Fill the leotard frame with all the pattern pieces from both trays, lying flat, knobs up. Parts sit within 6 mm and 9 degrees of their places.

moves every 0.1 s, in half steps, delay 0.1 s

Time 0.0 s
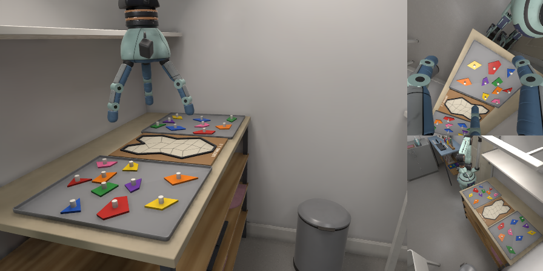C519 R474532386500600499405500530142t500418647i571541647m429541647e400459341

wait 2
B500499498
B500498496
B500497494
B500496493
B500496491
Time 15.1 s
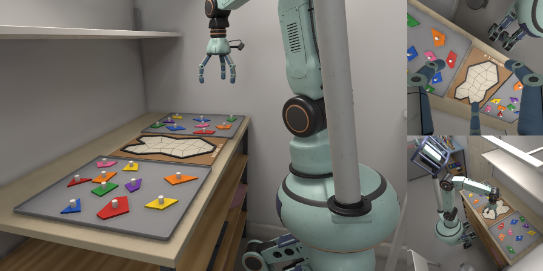C519 R515538524501600499470500405114t500434647i556532647m444532647e557460449

R487534545t500506500i490494500m510494500
R486534544t500507500i490494500m510494500
R485534545t500508500i490494500m510494500
R486536544t500508500i490494500m510494500
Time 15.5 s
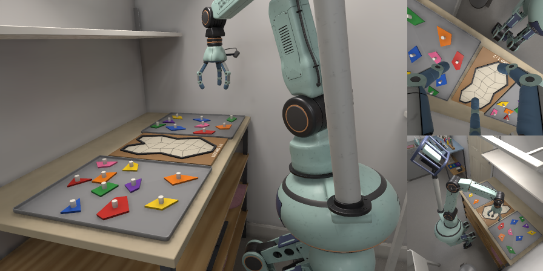C519 R512546534501600499470500405090t500442647i544525647m456525647e552463459

R486536544t500508500i490494500m510494500
R486536544t500508500i489494500m511494500
R486536544t500508500i489494500m511494500
R486536544t500511500i489494500m511494500
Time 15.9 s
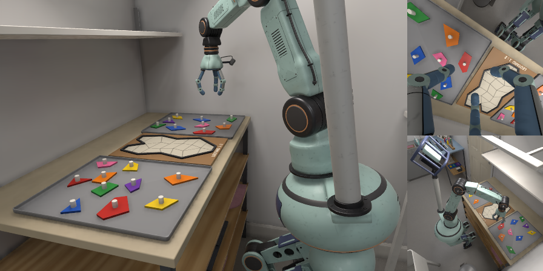C519 R510553542501600499470499405068t500450647i534519647m466519647e548466467

R488536543501500502500t500512500i489494500m511494500
R488536543t500512500i490494500m510494500
R488538543t500512500i495497500m505497500
R486538541t500513500i496498500m504498500
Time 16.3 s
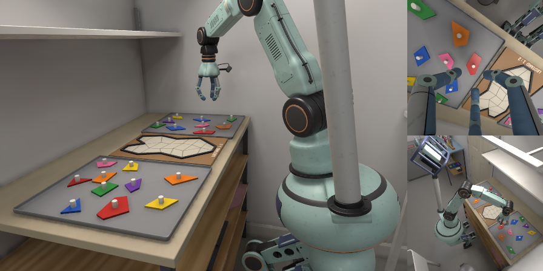C519 R507561552500600499470499405040t500465647i521512647m479512647e544471477

R486538541
R486538541t500507497i488493495m512493495
R488540543t500504500i499499500m501499500
R486540541t500507498i492495496m508495496
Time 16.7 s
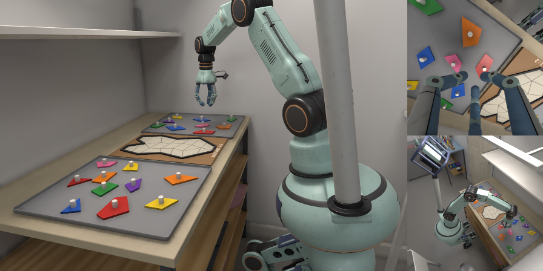C519 R503571562501600499470499405020t500477645i514508645m486508645e539479488

R488540540t500501501i505503502m495503502
R488540540
R486540541
R487538538
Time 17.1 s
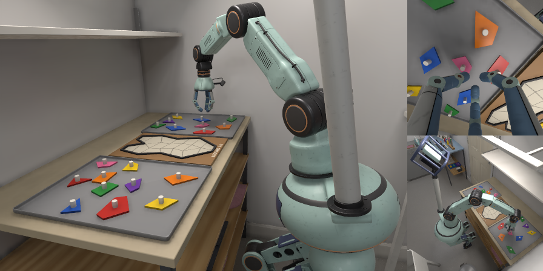C519 R501580571500600499470499405025t500479646i518510647m482510647e536488497

R490534533
R493526523
R494514515
R496506508
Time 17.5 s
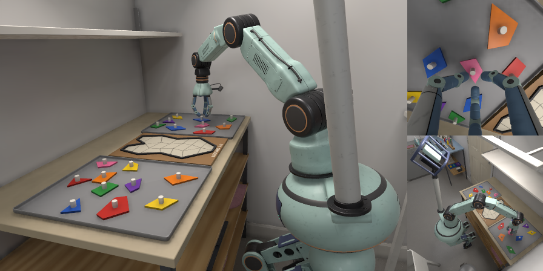C519 R499585577500600499470499405026t500479646i518511647m482511647e534493502

R500504503
hold
R500500500
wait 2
R498520501
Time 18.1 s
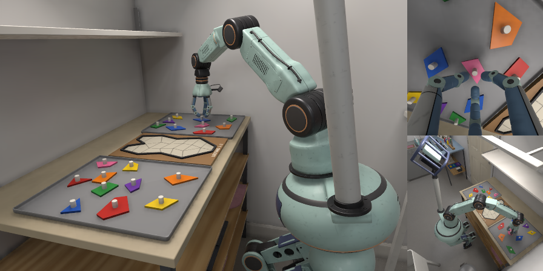C519 R499586577500600500470500405026t500479646i518511647m482511647e534495503

R497538502501500502500
R498540501
R500532500t500504500i495497500m505497500
R500520500
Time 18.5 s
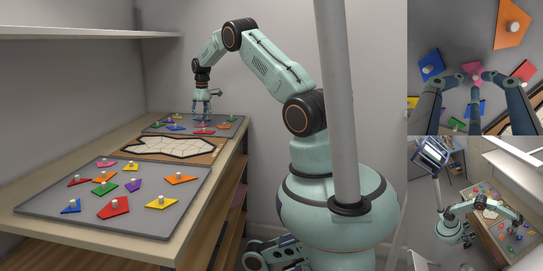C519 R498593578500600500470500405026t500479646i518511647m482511647e533497505

R500512500t500504501i495497500m505497500
Rt500504501i495497500m505497500
Rt500505500i495497500m505497500
R500500500t500506500i495497500m505497500
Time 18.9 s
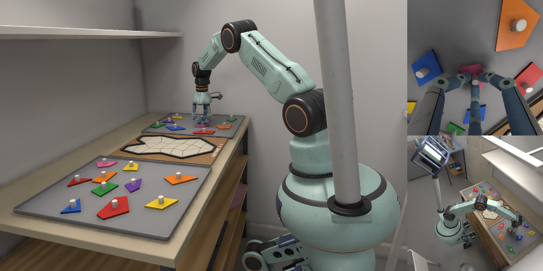C519 R498595578500600500470500405013t500484647i512507647m488507647e533498505

R500500500t500506499i499500499m501500499
R500496500t500504497i493496496m507496496
R500490500t500510494i485492491m515492491
R500474500t500514492i479487486m521487486
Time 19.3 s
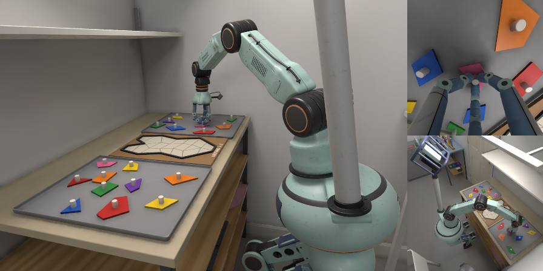C519 R498595578500600500470500405010t500487647i511507647m489507647e533497505

R500462500t500515491i479488485m522488485
R500458500m521488486
R500460500i479489486
R500474500t500515492
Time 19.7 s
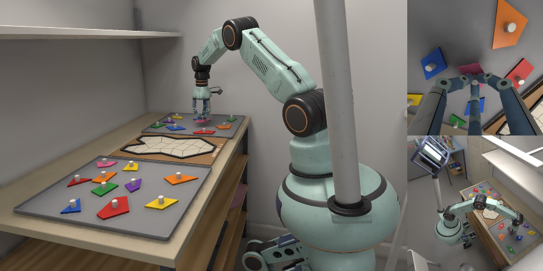C519 R498588578500600500470500405007t500488646i510505646m490506647e534495503

hold
hold
hold
R487498487500512500500
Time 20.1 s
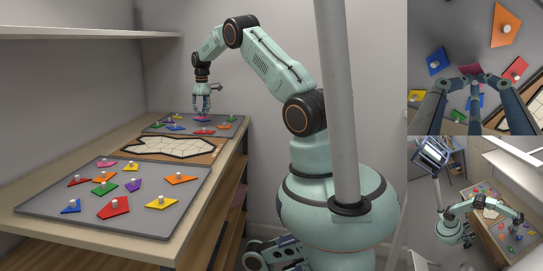C519 R498584578500600500470500405007t500488646i510505646m490506647e534494503

R475496471500528500500
R460494455500544500500
R448492444499556498500
R443492438499562498500
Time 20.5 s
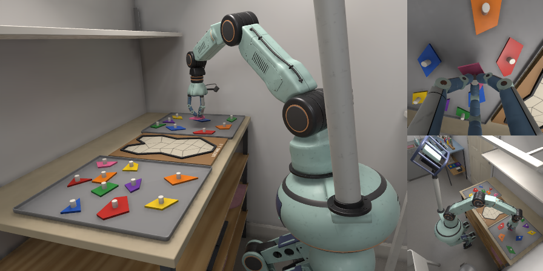C519 R492584570500600501447500415007t500488646i510505646m490506647e532492499

R439494436500566500500
R438494434498568501500
R437494433498568501500
R440496433500566500500
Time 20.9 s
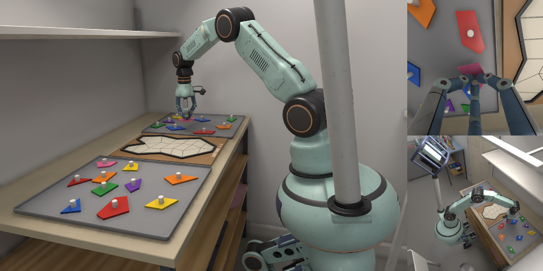C519 R477582554501600501410501456007t500488646i510505646m490506647e527488490

R440498433500568500500
R441500434498566501500
R438500434498568501500
R438500434498568501500
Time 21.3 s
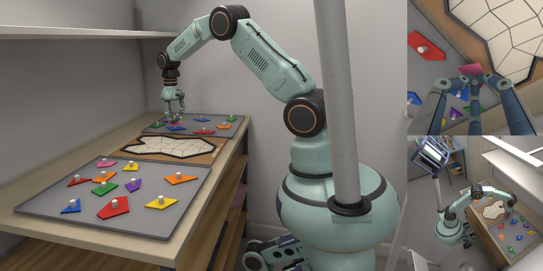C519 R463582540501600501400501506007t500488646i510505646m490506647e522488483

R438500434500568500500
R438502434500568500500
R438504434498568501500
R440506433498566501500
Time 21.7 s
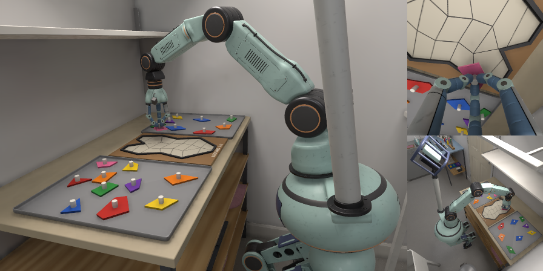C519 R449582525502600501416501555007t500488646i510505646m490506647e516490477

R440506433500568500500
R439506436500568500500
R439510436500566500500
R450510445500554500500i479490486m522489485
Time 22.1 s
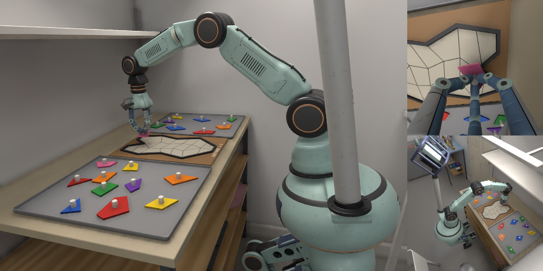C519 R436584510502600501453501589007t500488646i510505646m490506647e509494473

R462512458500542503500
R477522474500528503500
R487530487500514500500
R493524495500506500500
